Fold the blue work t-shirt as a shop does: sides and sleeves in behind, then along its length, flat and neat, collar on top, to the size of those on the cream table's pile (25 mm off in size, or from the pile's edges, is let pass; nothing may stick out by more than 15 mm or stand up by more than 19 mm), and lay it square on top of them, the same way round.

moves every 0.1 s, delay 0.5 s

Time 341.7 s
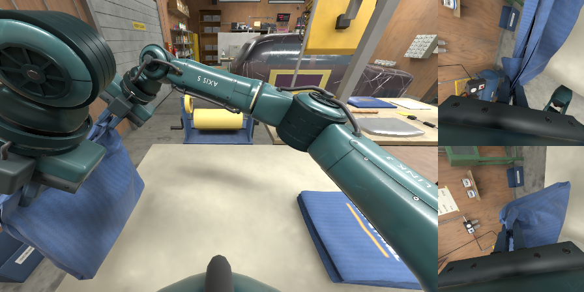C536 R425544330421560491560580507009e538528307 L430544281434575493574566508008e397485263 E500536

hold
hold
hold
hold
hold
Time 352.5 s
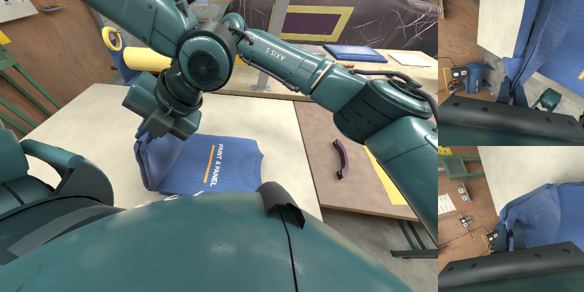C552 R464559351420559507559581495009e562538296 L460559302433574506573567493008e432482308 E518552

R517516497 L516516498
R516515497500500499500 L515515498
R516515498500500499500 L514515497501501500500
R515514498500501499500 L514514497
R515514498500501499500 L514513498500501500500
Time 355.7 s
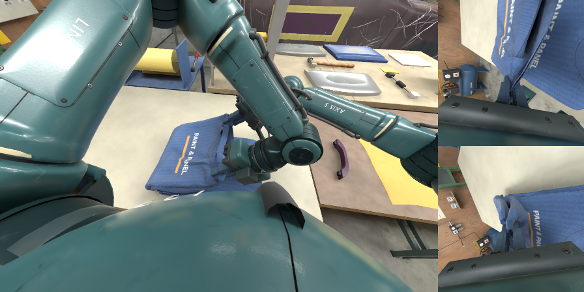C552 R505589344424564511564576491009e597553282 L497589296432573510572569490008e483502314 E518552

R513513498 L511512498e507522503
R511512498500500499500 L510512499e506519502
R510511499 L510511499500501500500e507516500
R509511498500500499500 L508510498e507515499
R508510499 L507509498e505515500
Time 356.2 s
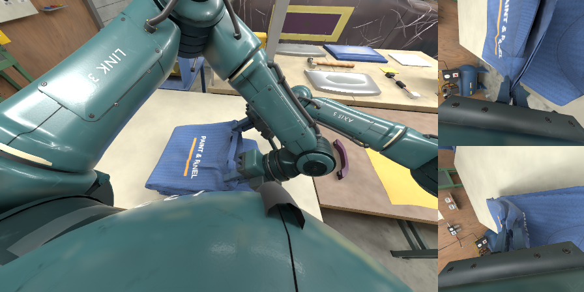C552 R513595343425565512565576490009e601556277 L505596295431572511571570489008e489511314 E518552

R506508499500500499500 L506508499e503514501
R504504500 L504505500e503510500
hold
hold
hold
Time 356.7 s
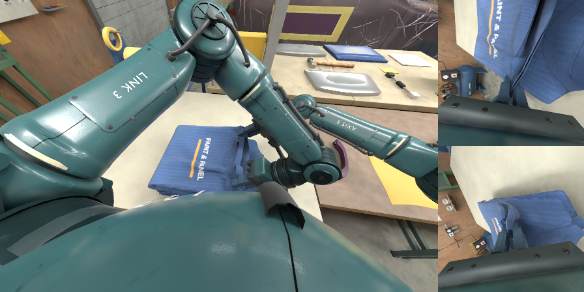C552 R519602342426566512565575490009e604558275 L510602294431572511571570489008e493520314 E518552

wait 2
R503508499 L503507498500500501500
R506515498499500500500 L506514496500500502500
R507517498 L507517497e508519496
R506514498 L506515498e503523500
R504512499 L504511498e501519501
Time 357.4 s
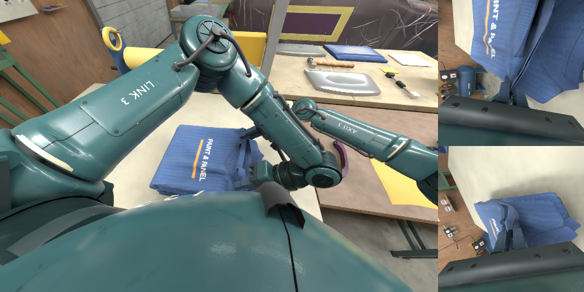C552 R520604342427567512566574490009e604559274 L512604294431572511571570489008e494524315 E518552

R503509499 L502507499e502508499
R501505499500500499500 L501505499e503503498
L501503500e500502500
L500502500500500499500
R500502500
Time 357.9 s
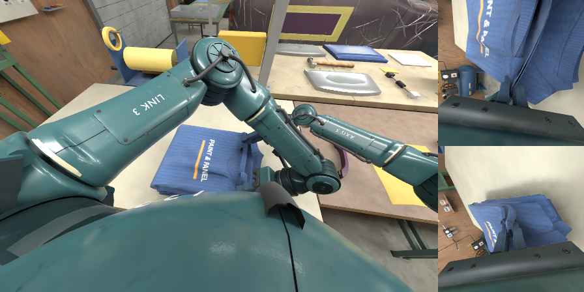C552 R523610341426567512566575489009e604562272 L514610293430570511569571489008e496532313 E518552

hold
hold
hold
hold
hold
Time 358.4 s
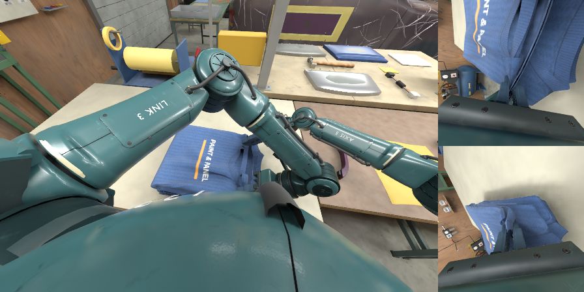C552 R523612341427567512566574489009e605563272 L515612292429570512569572489008e497534313 E518552

hold
R498501500500500499510 L499501500499500498510
R497500500500500499519 L498500500499500498520
R496498500 L497500500
R495497500499499500517 L495498501499500499516
R494496500 L494497501
R495497500500500500516 L495498501499500499516
R494496500 L494497501500500500500
R495497500499500500512 L495498501500500500513
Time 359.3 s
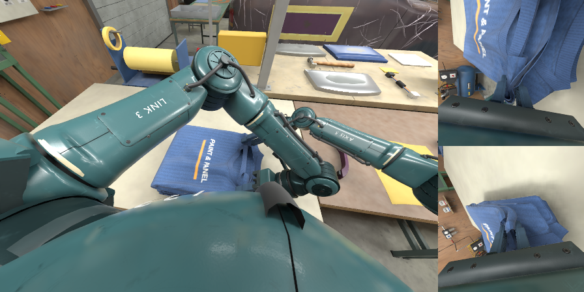C552 R523611341427567513566574489023e604563272 L515611292430571512570571489024e496533314 E518552

R495497501 L495498501
R496498500 L496499501
hold
L497500500
hold
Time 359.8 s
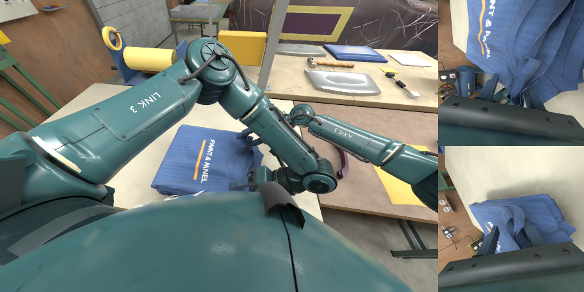C552 R521609341427567512566574489053e604561273 L513609293431572512571570489052e494531316 E518552

hold
hold
R506498500501500500500 L504498499
R513496499 L510497499499499500500
R517496497 L515497498
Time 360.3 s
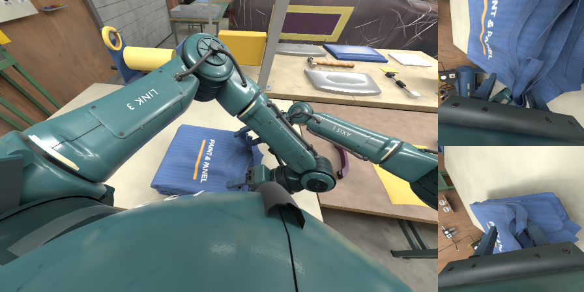C552 R519608341427567512566574489061e603561274 L511608293431572512571570488060e493530316 E518552

R517498497500500499500 L516498497500500498500
R517499497500500498500 L517499497500500497500
R519499497500500497500 L519500497499500496500
R520500497499500496500 L520500497499500494500
R521499497499500496500 L521499497499500493500
R521499497499500496500 L521498497499500492500
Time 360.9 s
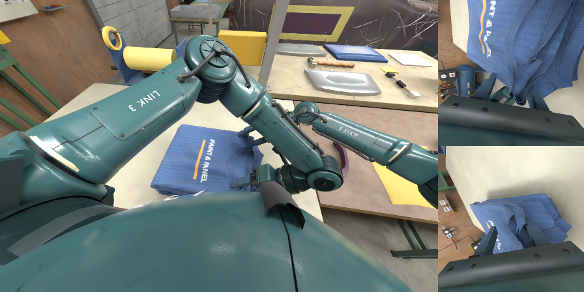C552 R523607341427567512566574489061e606560272 L514607292431572510571569489060e495530315 E518552

R521498497499500495500 L521498496499500491500
R519496497499500495500 L519497497499500490500e501494499
R518493497499500495500 L518494497498500491500e499492500
R516489497499500494500 L515489498498500491500e498489501
R513485498499500494500 L512485498499500491500e493487504
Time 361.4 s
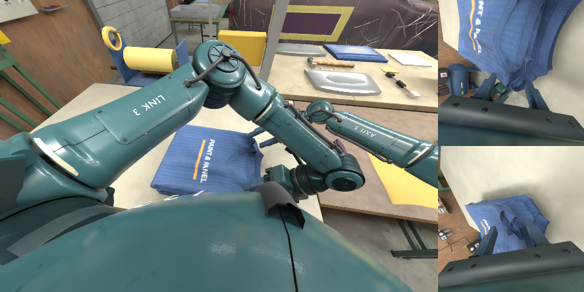C552 R534606339431571512570570489061e610558268 L525606291438578510577563488060e498531312 E518552

R508481498499500493500 L508481499499500490500
R504480499499500493500 L505479500498500491500
R502486500 L502486500499500494500
R500495500
hold
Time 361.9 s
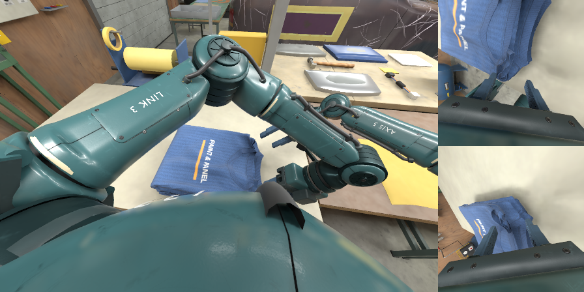C552 R544603338438578511577563488061e614553266 L535604289452587507586549486060e498528312 E518552

L500500500
R499500500500500500493 L499500500500500501493
R494502501500500503500e499500501 L496502503500500504500
R489505503501500506491 L492505507501500508491
R485507504501499508500 L489506510501500510500
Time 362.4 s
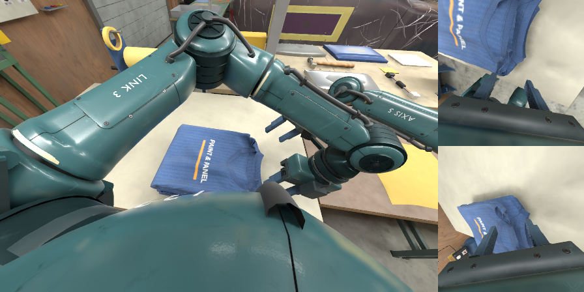C552 R546596337445583510582556487061e615547266 L538596289463593506592537485060e493523314 E518552

R482507504501499509493 L488506511502500511494
R483506504501500509500 L488506510502501511500
R487505503501500508500 L490505508502501509500
R493503502501500505500 L494502504501500505500
R497501501
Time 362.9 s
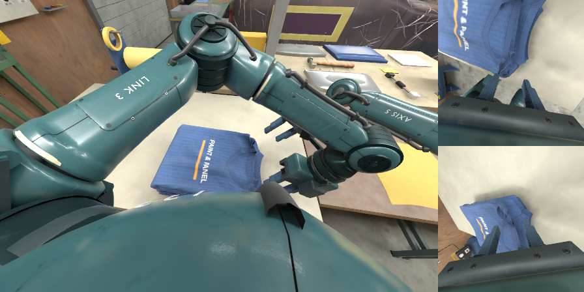C552 R544597338441580510579560487047e614548267 L536597290457590506589543486046e494524314 E518552

L500500500
hold
hold
hold
R497500501499500496500 L497500501500500498500
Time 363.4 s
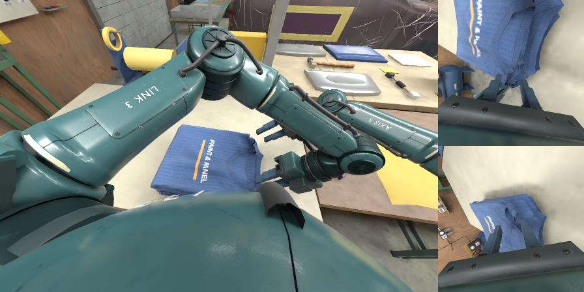C552 R537600339430571511570570489040e612555268 L531600294443582509581557487040e497527312 E518552

R494500502499500493497 L494499501499500495497
R492499503499500490500 L491499501499500493500
R492499504499500489500 L490499501499500493500
R491500504498500488500 L491499501498500492500
R491501504498501487497 L491499502498500491497
R490501505498501485500 L490500502499500490500
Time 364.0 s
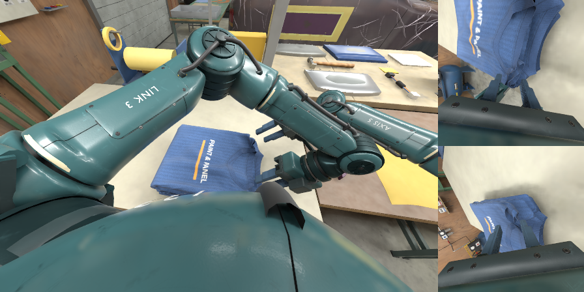C552 R536600340432572511571569488040e611554269 L530600295444582509581557487040e496527313 E518552

R491502504498500485500 L490501501498500490500
R491504504497500484500 L490502501498499489500e475494511
R493505504497500484500 L492504501498499489500
R494506503498500484500 L494506501498500489500
R496508501498500486497 L495508500498500489497
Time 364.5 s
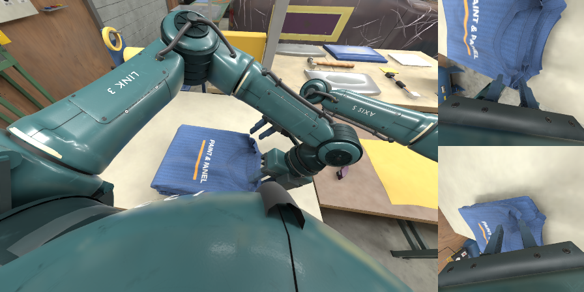C552 R531600341448585508584553486034e605547276 L525599295457590507589544485034e486523320 E518552

R498510501498500488497 L497510501498500490500
R499511501499500490500 L499511501499500491500
R500512500499500492500 L500512500499500492500
R501512499499500493500 L500512499499500493500
R501511499 L500512500499500496500
